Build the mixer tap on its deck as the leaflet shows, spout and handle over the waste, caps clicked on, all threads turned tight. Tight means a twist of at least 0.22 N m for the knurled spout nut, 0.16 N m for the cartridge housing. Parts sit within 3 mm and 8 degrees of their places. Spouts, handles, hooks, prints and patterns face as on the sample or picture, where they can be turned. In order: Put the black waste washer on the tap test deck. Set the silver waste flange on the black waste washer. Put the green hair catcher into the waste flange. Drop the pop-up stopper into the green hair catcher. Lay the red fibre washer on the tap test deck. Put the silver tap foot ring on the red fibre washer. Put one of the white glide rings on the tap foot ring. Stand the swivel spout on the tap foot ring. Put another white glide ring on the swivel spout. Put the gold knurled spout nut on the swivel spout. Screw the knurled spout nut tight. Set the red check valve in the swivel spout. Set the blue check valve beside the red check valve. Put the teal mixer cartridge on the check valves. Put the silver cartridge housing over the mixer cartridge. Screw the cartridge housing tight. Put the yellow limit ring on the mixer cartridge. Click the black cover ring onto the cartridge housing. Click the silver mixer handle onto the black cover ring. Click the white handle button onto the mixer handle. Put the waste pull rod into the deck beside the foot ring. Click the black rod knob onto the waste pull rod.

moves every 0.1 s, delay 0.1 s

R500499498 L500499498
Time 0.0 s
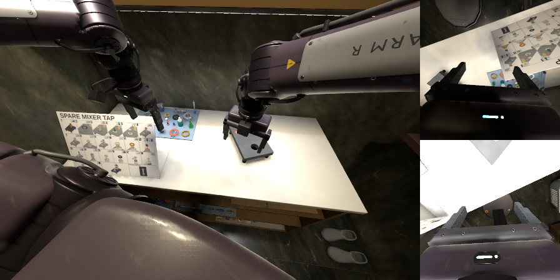C550 R527594324500600500588500453110e557493254 L447582337500600500412500548110e401500278

R500496498 L500496498
R501489499e499492502 L501489498e501490502
R501481499e499483502 L501481498e501481503
R501477498e499479502 L500477498e501477503
R500479497e499480502 L500479498e501479503
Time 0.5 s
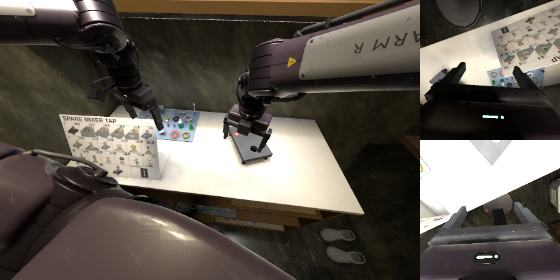C550 R527593324500600500588500452110e557492253 L447581337500600500412500548110e401500277

R500483498e499483503 L500483499e501481503
R500491499e499492503 L501491499e501489503
R501498499 Le501497503
hold
hold
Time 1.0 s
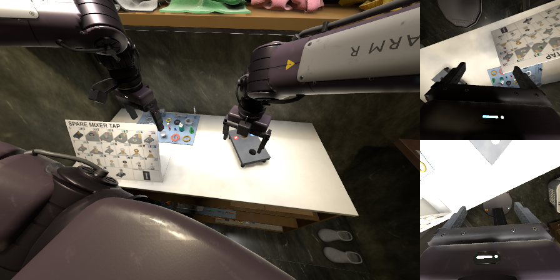C550 R527594324500600500588500453110e557493254 L447582337500600500412500548110e401500278

hold
R511499489500503500500 L501498497500501500500
R523500480500505500500 L503499497500502500500
R534501472501507500500 L507500497500503500500
R540501467500509500500 L510500498501505500500
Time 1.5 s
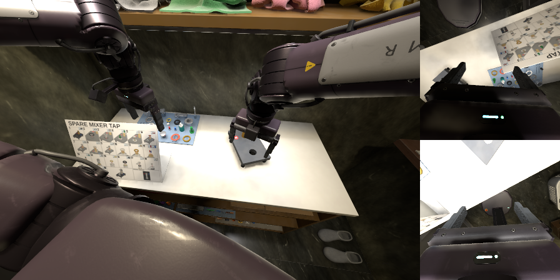C550 R534594319500600500585500448110e561491251 L448582337500600500413501549110e402500278

R542501464500510500500 L512500498501506500500
R542501464500510500500e533495474 L513501497500507500500
R542502465500510500500e542503475 L514501497500508500500
R542502465500510500500e549511476 L515501498500509500500
R542502465499510500500e550516474 L517501498500510500500
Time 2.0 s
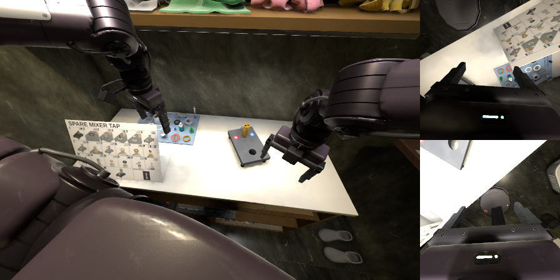C550 R559596299500600501573501432110e586489233 L455583337500600500421500562110e404499282

R543502465499510500500e548521471 L519501497500511500500
R543503464500512499500e546526468 L519501497500511500500
R542503464500513499500e544531465 L519501497500511500500e507500514
R541502464499515499500e540536464 L518501497500510500500e505504517
R540503465499517499500e532534463 L517502497500510500500e507502515
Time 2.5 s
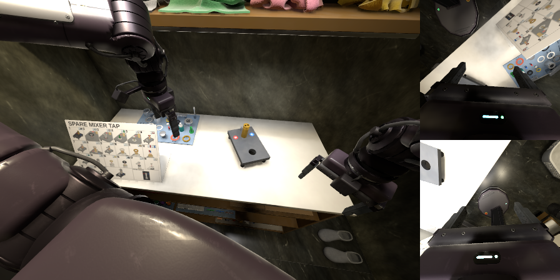C550 R581597280500600500555501416110e610504214 L465584336500600500436500577110e407498288

R536504469499518499500 L517502498501510500500e510497511
R531503472500518500500 L516501498501509499500e511495508
R525503475500518500500 L514501498500508499500e510497509
R521503478499518499500 L512501497500508500500e509500511
R517503482499518499500 L510501498500507500500e507502511
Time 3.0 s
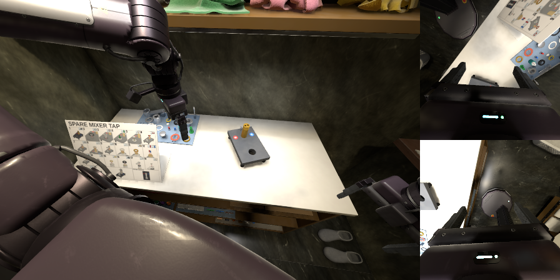C550 R597600266500600500524500403110e618517196 L474585335500600500450500586110e412497294

R513503486500517499500 L508501499500505500500e505502509
R509502490500513500500 L505501499500504500500
R506501493500508500500 L503500499
R503500495500504499500 L501499499500501499500
hold
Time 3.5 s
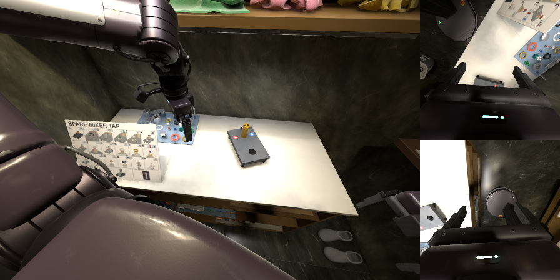C550 R602601261500600500503500400110e619523190 L477586335500600500455500589110e413498296

hold
R498499500500500500500
hold
hold
R500499498
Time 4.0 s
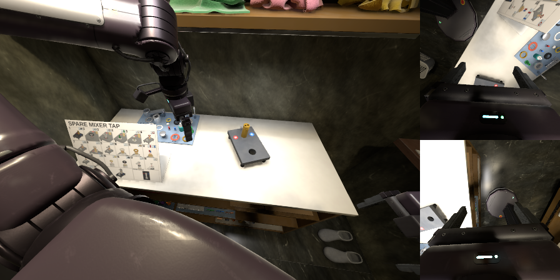C550 R602601261500600500503500400110e619523190 L477586335500600500455500590110e413498296

L499499498
hold
R499499499
hold
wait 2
L498499500
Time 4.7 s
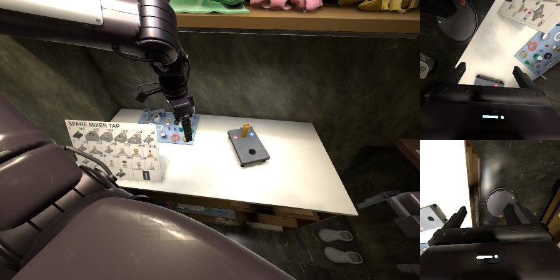C550 R602601261500600500503500400110e619523190 L477586335500600500455500590110e413498296

L496498501500499499500
L494498502501499498500
L492498503501499497500
L490498504500499497500
L489498506500499496500e490505494
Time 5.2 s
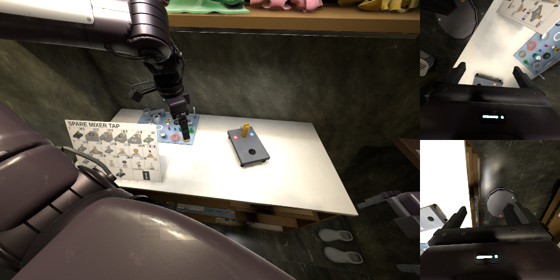C550 R602601261500600500503500400110e619523190 L474585337504600501454501589110e410500295

L488498506501499495500e487506492
L487499506501498494500e483510492
L487500505501499493500e482514493
L487501505501500492500e482517493
L488503505500500492500e482519494
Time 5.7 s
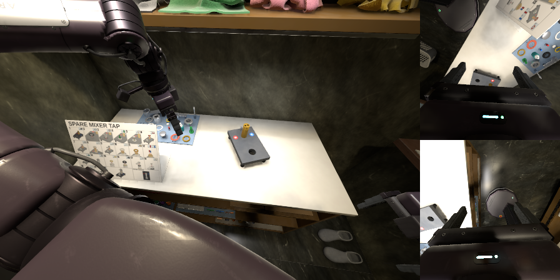C550 R602601261500600500503500400110e619523190 L467585341517599502453506588110e399508289

L490505504500501491500e482521494
L492507502500502491500e482524495
L496509501500503490500e483527498
L500511500500504490500e484530500
L505512498500506489500e487532503
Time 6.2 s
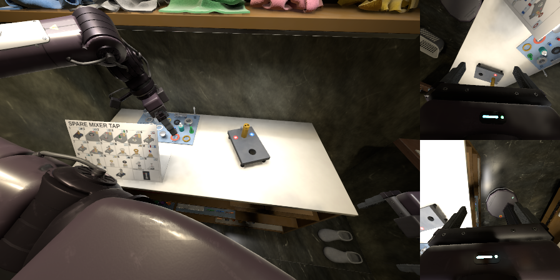C550 R603601261500600500503500400110e619523190 L465589343533594500458514590110e390518287

L510513497500508489500e490533506
L515514496500510489500e493534510
L519515494501512490500e496535513
L524514492502513490500e500534515
L529513490502515491500e504532520
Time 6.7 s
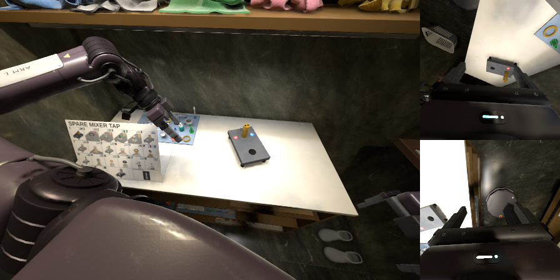C550 R603601261500600500503500400110e620523190 L474598340552585492482520596110e385540291

L532511489503516492500e509530524
L534510487503518492500e512527525
L536509486505519493500e515522526
Re500499502 L535509484506520495500e518516528
L533507483506521496500e521511528
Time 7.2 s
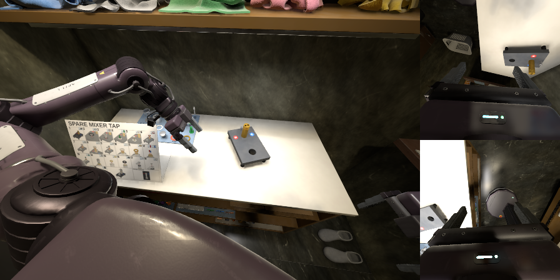C550 R603601261500600500503500400110e619523190 L492604334558579478518514597110e391553304

L533506483508522497500e524506531
L529507483509522499500e525500530
L523507485509521501500e526493526
L518506487510521502500e526488524
L514507489511520503500e526485521
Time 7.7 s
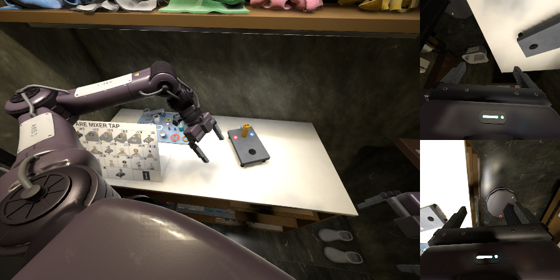C550 R602601261500600500503500400110e619523190 L506607327549582469553500585110e402552316

L509507492511519504500e526482518
L505507496511518505500e524481516
L501507499511517506500e524478513
L498506502511515507500e523475510
L495504506511514507500e521475507
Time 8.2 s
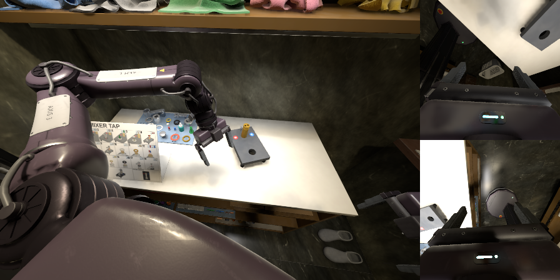C550 R602601261500600500503500400110e619523190 L510612325530592473579491560110e415543325

L492503508511513507500e519476504
L490502510511511507500e517475501
L489501512510510507500e516476500
L488499513509508507500e515479499
L488498513508507507500e513480498
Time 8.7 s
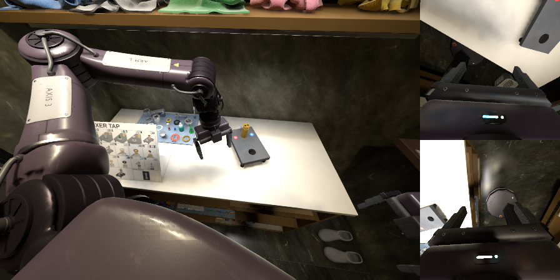C550 R602601261500600500503500400110e619523190 L504613331511599489592494538110e425527326

L489498512507506506500e512482497
L490497511506505505500e510485497
L491497509505504504500e508488497
L492497507504503503500e507491498
L494498505503502503500e506493499
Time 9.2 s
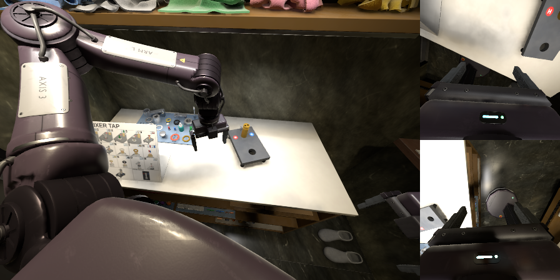C550 R602601261500600500503500400110e619523190 L500612337502600499596499529110e429519324

L496499502e505496500
L498499500
hold
hold
B500502497
B498509487
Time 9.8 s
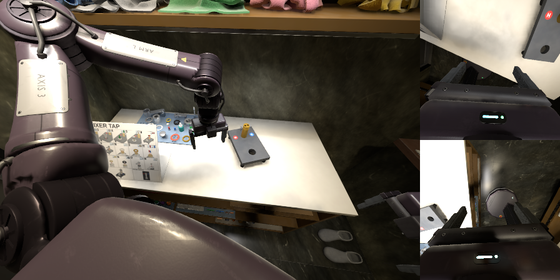C550 R602601261500600500503500400110e619523190 L499611338500600500596500528110e429518324

B496519473
B494529458
B493537447
B493544438
B493548431
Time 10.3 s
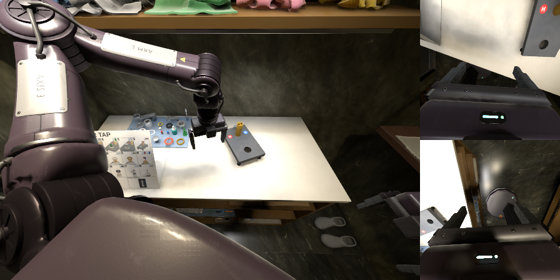C550 R602601261500600500503500400110e618523190 L498611338500600500596500528110e428518324

B492550428
B492548430
B493545434
B494540442
B494533453
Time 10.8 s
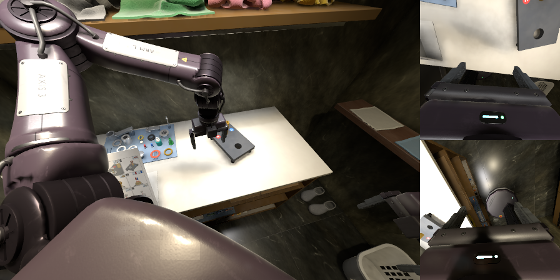C550 R603601261500600500503500400110e620523190 L499611338500600500596500529110e430518324

B495523466
B497513480
hold
hold
hold
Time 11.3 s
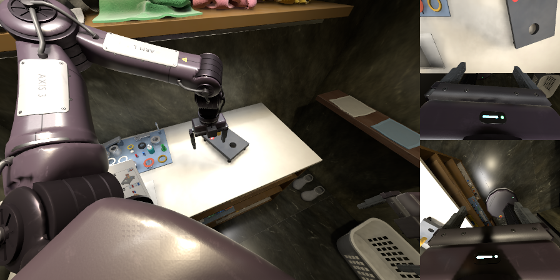C550 R603601261500600500503500400110e620523190 L499611338500600500596500529110e431518324

hold
hold
hold
hold
hold
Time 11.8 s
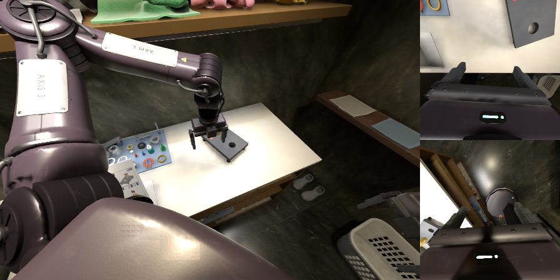C550 R602601261500600500503500400110e619523190 L499611338500600500596500529110e430518324

hold
L488506503500499500500
L474513507500498500500
L462520510500497500500
L456523513500496500500
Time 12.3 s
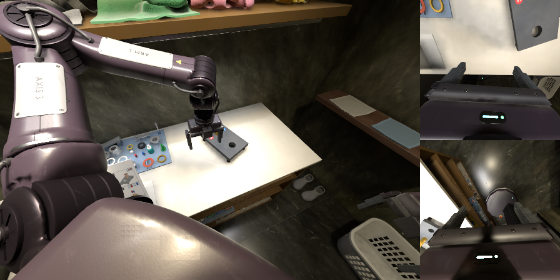C550 R602601261500600500503500400110e619523190 L492615340500600500595500530110e421523323

L453525514500496500500e464527491
L453524514501496500500
L453522513501496500500e467529485
L452520512500496500500e468531482
L451519512500495500500e471531480
